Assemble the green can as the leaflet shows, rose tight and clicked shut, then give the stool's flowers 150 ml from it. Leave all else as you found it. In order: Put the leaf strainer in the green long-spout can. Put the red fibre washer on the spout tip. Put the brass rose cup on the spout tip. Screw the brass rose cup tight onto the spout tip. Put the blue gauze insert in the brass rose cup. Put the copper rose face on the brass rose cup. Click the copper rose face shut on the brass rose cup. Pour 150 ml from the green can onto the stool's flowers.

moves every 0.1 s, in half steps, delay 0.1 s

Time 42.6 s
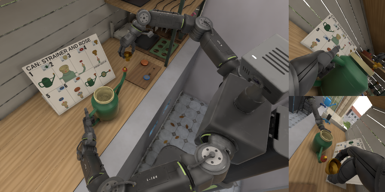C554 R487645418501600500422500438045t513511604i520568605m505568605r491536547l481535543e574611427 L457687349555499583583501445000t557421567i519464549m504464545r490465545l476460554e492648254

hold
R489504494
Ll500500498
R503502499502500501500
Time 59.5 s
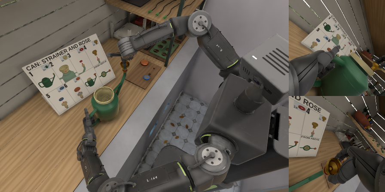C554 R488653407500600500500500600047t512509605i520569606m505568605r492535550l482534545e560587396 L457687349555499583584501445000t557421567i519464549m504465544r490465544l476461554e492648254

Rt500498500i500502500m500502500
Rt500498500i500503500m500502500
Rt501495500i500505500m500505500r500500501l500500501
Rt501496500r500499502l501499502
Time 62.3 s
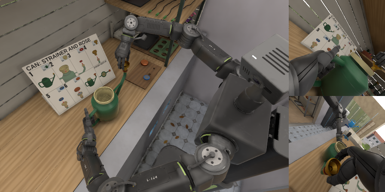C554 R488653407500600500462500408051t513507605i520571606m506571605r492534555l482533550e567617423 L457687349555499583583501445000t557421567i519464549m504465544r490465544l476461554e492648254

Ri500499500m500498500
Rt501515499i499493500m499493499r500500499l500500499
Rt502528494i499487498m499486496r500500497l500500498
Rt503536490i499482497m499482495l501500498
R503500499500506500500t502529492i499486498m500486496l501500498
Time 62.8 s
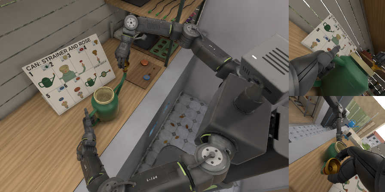C554 R488653407500600500461500408043t513512605i520568605m505567605r492534553l482533548e567617423 L457687349555499583583501445000t557421567i519464549m504465544r490465544l476461554e492648254

R502500501500544500500t501524495i499488499m500488498r500500498l501500498e538486527
R502500501500586500500t501517497i499491499m501491498r500500498
R503500499500616500500t501512498i499493499m500493499r500500498l500500498e583448544
R503500499499628502500t501509499i499495499m500495499r500500498l500500498
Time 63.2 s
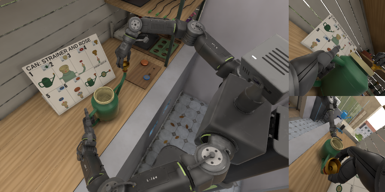C554 R488653407501600501428502430044t512511604i520568605m505567605r492534551l483533546e576612429 L457687349555499583583501445000t557421567i519464549m504465544r490465544l476461554e492648254

R503500499499630502500t501507500i499496500m500496500r500500498
R504500497498630504500t501506500i499497500m500497500r500501499l500501499e527394471
R504500497499630502500t501505500i499498500l500501500e502402454
R503500499501630503500t502504500m500498500r499501501l500501501e477422442
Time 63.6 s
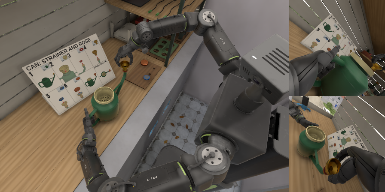C554 R488653407501600500400501501046t511510605i520568605m505568605r492534549l482533544e582596426 L457687349555499583583501445000t557421567i519464549m504465544r490465544l476461554e492648254

R500500500502632501500t503505500m501497500e456454442
R500500500504632502500t503508499i500497500m501496499
R500500500504632502500t503510499i500496500m500495499e427476420
R498500499504632500500r500501499l500501499e419480405
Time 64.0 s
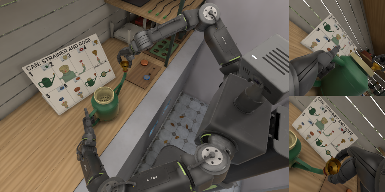C554 R488653407500600499430501571045t512510604i520568605m506567605r491535550l482534546e574589416 L457687349555499583583501445000t557421567i519464549m504465544r490465544l476461554e492648254

R498500499503632499500t502509499r500501498e416494398
R501502498503624499500t502506500i499498500m500497500r500500499l500500499e419496384
R501500498503588499500t501502500i500499500m500499500l500499500e444496406
Rt500499500i500501500m500501500r500499501
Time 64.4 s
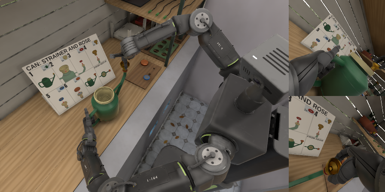C554 R488653407500600499494501600046t512509604i520568605m505568605r491535549l482534545e561587398 L457687349555499583583501445000t557421567i519464549m504465544r490465544l476461554e492648254

Rt500499500i500501500m500501500l500500501
R503500499502504501500t500498500i500502500m500502500r500500501
Rt500498500i500503500m500502500
R501500498t501495500i500505500m500506500r500500501l501500501
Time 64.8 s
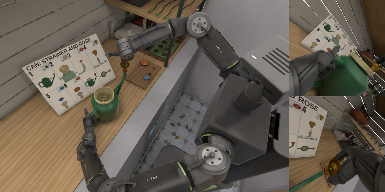C554 R488653407500600500501500600050t511507604i520570605m505570605r492534550l481534545e559587396 L457687349555499584584501445000t557421567i519464549m504465544r490465544l476461554e492648254

Rt501496500r500500502l500500501
Ri500503500r500500503l500500501
Rl500500501
Rl500500501
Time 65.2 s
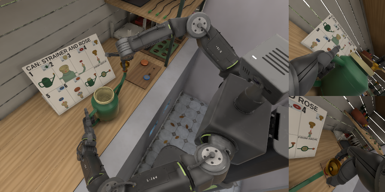C554 R488653407500600500501500600058t512504604i520574606m505575605r492534553l481534547e559587395 L457687349555499583583501445000t557421567i519464549m504465544r490465544l476461554e492648254

Rr500500502l500500501
Rl500500501
Rl500500501
Rr500499501l501499502
Rl500500501
R502500501500492500500l501500501
R502500501500456500500l500500501
R502502501498414499500e552488569
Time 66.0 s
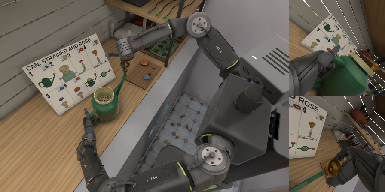C554 R488653407500600500498500600059t512504604i520575606m505575605r492533555l482534549e561586397 L457687349555499583583501445000t557421567i519464549m504465544r490465544l476461554e492648254

R504500500498384499500e572504607
R504500500500372500500l501499500
R504500500499370502500
R503500499499368502500e573536593
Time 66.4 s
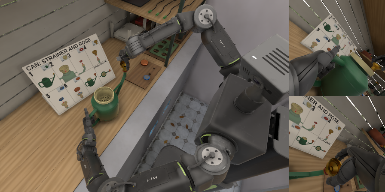C554 R488653407501600500437500577059t512503604i520575606m505575605r492533555l482533550e573588414 L457687349555499583583501445000t557421567i519464549m504465544r490465544l476461554e492648254

R503500499497368501500
R502498501499368502500
R503500504499370502500
R502500505498370504500
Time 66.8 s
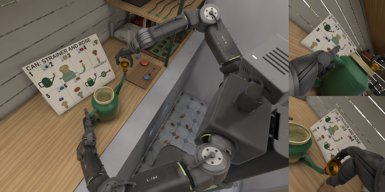C554 R488653406502600501400502509059t512503604i520575606m505575605r492533555l482533550e582598427 L457687349555499583583501445000t557421567i519464549m504465544r490465544l476461554e492648254

R500500504497370501500
R501500503497368501500e455586499
R502502501496368500500e426562469
R501502498496376500500
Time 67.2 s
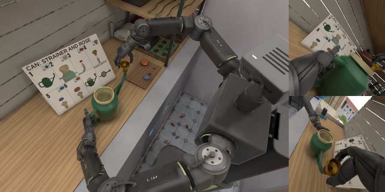C554 R488653407501600502423502437059t512503604i520575606m505575605r492533555l482533550e576613429 L457687349555499584584501445000t557421567i519464549m504465544r490465544l476461554e492648254

R502502496495412502500
R502500496497454501500
R504500497
Rt500503500i500498500m500497500
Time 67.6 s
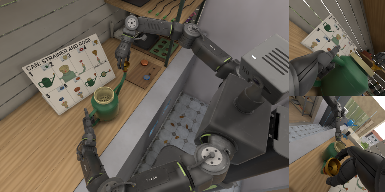C554 R488653407500600500461500408059t512503604i520575606m505575605r492533555l482533550e567617423 L457687349555499584584501445000t557421567i519464549m504465544r490465544l476461554e492648254

Rt500505500i500496500m500495500
R503502499500500500500t500505500i500496500
Rt500505500i500496500m500495500
Ri500499500m500498500
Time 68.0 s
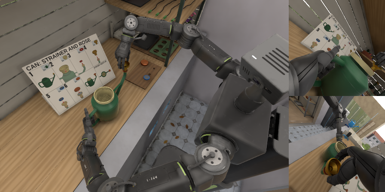C554 R488653407500600500462500408050t512508604i520571605m505570606r492533555l482533550e567617423 L457687349555499583583501445000t557421567i519464549m504465544r490465544l476461554e492648254

Rt501515498i499493499m500492498r500501499l500500499
Rt502528494i499486498m500486496r500500498l500500498
Rt503534490i499483497m500482495r500500497
R501500498500508500500t502527494i499487499m500486497l501500498
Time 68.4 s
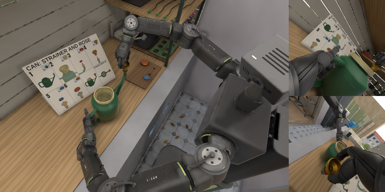C554 R488653407500600500462500408044t513512604i520568605m505568605r492534554l482533549e567617423 L457687349555499583583501445000t557421567i519464549m504465544r490465544l476461554e492648254

R500500500500544500500t501522496i499488499m500488498r500500498l501500498e534484525
R502500501500586500500t501516498i499492500m500491499r500500498
R502500501500616500500t501512498i499494499m500494499r500500498l500500498
R503500499499628502500t501509499i499496499m500495499r500500498l500500498e572430527
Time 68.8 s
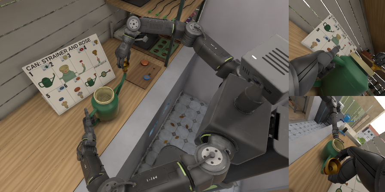C554 R488653407501600501435501424044t512511604i521568606m505568605r492533551l483533546e576613429 L457687349555499583583501445000t557421567i519464549m504465544r490465544l476461554e492648254

R503500499499630502500t501507499i499497499m500496499r500500498
R504500497499630502500t501506500i499498500m500497500r500501499l500501499e528388469
R504500497499630502500t502505500l500501500e500402453
R501500498501630503500t502504500i500498500m500497500r500502501l500501501e477422442
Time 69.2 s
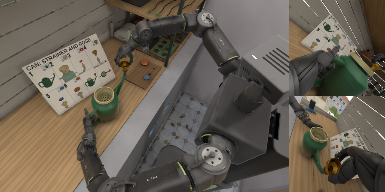C554 R488654407501600500400501491046t511510604i520569605m505568605r492534549l482533545e582596426 L457687349555499583583501445000t557421567i519464549m504465544r490465544l476461554e492648254

R500500500504630502500t503505500e458454443
R500500500504632502500t503508499i500496500m500495499
R500500500504632502500t503509499r499500499e427476420
R500500500504632502500i499497500l500500499e419480405
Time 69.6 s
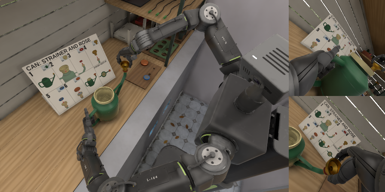C554 R488654407501600499423501564046t512510604i520568605m505568605r492535550l482534546e573589416 L457687349555499583583501445000t557421567i519464549m504465544r490465544l476461554e492648254

R498500499503632499500t502508500m500497500e416494398
R499500497503624499500t501506500i499498500m500498500e419496384
R499500497503588499500t500502500i500499500m500499500e442496405
R499498497503546499500t500499500i501500500m500501500r500500501l500500501
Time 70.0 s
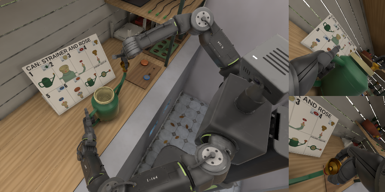C554 R488654407500600499489501599046t512510604i520568605m505568605r491535549l482534545e561587398 L457687349555499584584501445000t557421567i519464549m504465544r490465544l476461554e492648254

Ri501501500m500501500
Rt501498500i500502500m500502500
R503500499t501498500i500503500m500502500
Rt501495500i500506500m500505500l501500501
